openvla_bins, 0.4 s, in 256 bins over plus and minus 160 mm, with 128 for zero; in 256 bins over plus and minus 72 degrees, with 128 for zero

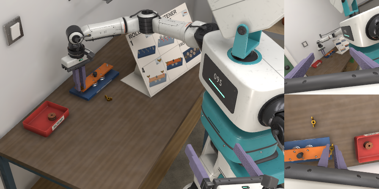R -267 -34 1749, 0 78 63, -73 42 -53, 16. L 182 141 1019, -27 -55 79, 94 2 34, 128. Base. Camera 1157, 0 -78 -63

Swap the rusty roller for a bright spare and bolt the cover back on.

123 113 147 128 129 129 0 128 128 128 128 128 128 255 128 128 128
